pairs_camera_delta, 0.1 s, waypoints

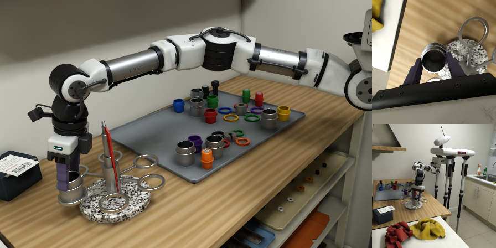R -262 120 789, -15 89 42, 10 -41 91, 51. Base. Camera 541, -5 -91 -41

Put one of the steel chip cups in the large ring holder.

position x=+0 y=+3 z=+2 rotation rx=+0.1 ry=+0.1 rz=+0.7 grip=-12 | base forward=+0 left=+1 turn_left=+0.0
